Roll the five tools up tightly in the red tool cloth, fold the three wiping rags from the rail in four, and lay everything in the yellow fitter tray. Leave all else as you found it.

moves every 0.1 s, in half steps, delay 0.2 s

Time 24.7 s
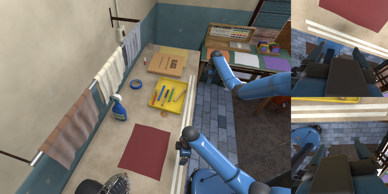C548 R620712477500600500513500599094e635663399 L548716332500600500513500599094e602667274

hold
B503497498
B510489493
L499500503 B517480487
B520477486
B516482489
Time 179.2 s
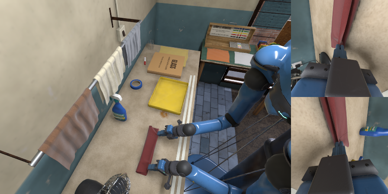C548 R520743379427564523439423519002e639715388 L503743324427565522562576481002e617714275

R492474503 L492474503
R491474503 L492476503
R489476504 L491476503
R489478504 L488476502
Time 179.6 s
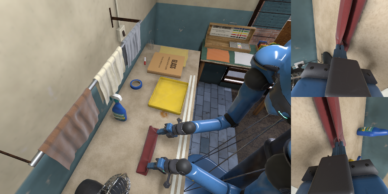C548 R518738379427564523439423519002e637716387 L502738324427565522562576481002e615715276

R489480504 L486478503
R486480503 L487480505
R489482504 L489482504
R492484503 L494484502
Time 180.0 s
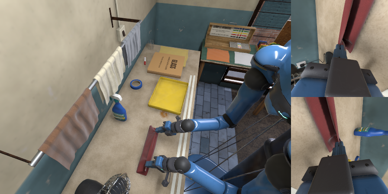C548 R516733380427564523439423519002e633716386 L499733325427565522562576481002e611715278

R498486501 L498486501
R502488499 L502488499501500502500
R504490499 L504490499
R506490498 L506492498
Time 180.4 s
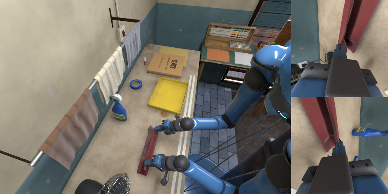C548 R515730380427564523439423519002e632716386 L498730325427564523562576481002e610715279

R506490498 L506492498
R506492500 L506492498
R506494500 L506492500
R506494498 L506494500
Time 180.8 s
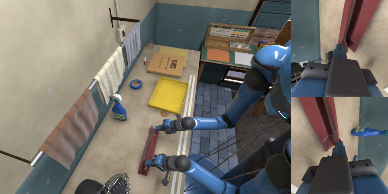C548 R516728380427564523439423519002e632716386 L499728325427564523561577481002e611715278

R506496498 L506496498
R504498499
hold
R500498500
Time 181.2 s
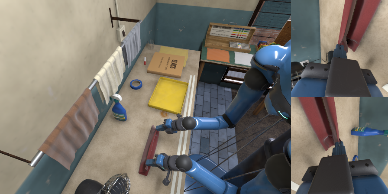C548 R517728380427564523439423519002e633716386 L500727325427564523562577481002e611715278

hold
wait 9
R494500502499500496500 L496500501499500496500
R489500504497500492500 L491500503497500491500
R481502507495500485500 L480502505495498487500
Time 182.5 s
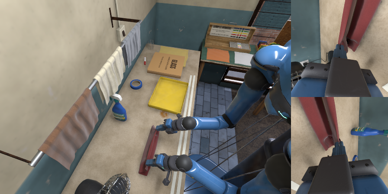C548 R517727380427564523438423519002e632716386 L500727325427565522562576481002e610715279

R475504509493500479500 L474504509493498481500
R470506511492500477500 L468506511492500477500
R468508511493500475500 L468506511493500475500
R468506511493500475500 L470506511493500475500
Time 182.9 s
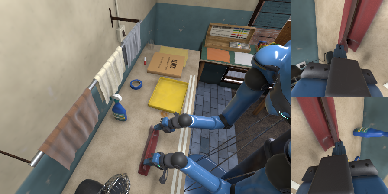C548 R512728381435574520430432522002e621715384 L496728326435574519571568479002e598715284

R472506510492500477500 L472506510492500477500
R474506511493500479500 L474506511493500479500
R477506514493500481500 L477508512495500480500
R478508516494500483500 L478510516495500480500
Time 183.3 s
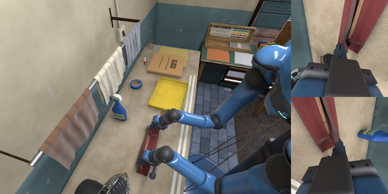C548 R505730384450585515419448525002e606712383 L489730329450585515581552475002e583713291

R479512518494500483500 L479512518493500481500
R479514520495500480500 L479512520494500483500
R480514522496500482500 L480514522494500483500
R483514519495500485500 L481514519495500485500
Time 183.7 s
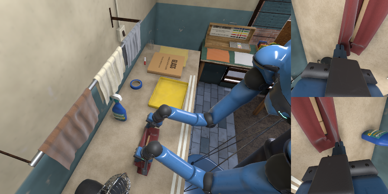C548 R500732387462592511412461527002e595708384 L484732332463592511588539473002e572709296

R485514518495500485500 L485514518497500484500
R486516515495500485500 L487516517497500484500
R486518515497500486500 L486518515495500487500
R488520515497500486500 L488520515495500487500
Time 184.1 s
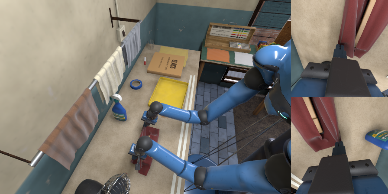C548 R496736391474596507408473528002e586703387 L480736337475596508592526472002e562703301

R490520514495500487500 L490520514495500487500
R491516511497500491500 L491516511497500491500
R494510508498500494500 L494510508500500494500
R499504503499500496500 L499504503501500496500
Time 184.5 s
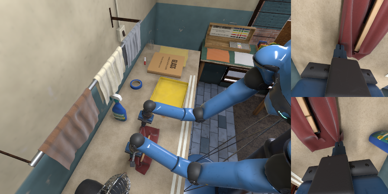C548 R494741395485599505406484529002e580699388 L477741340485599504595516471002e556699304

hold
hold
hold
hold
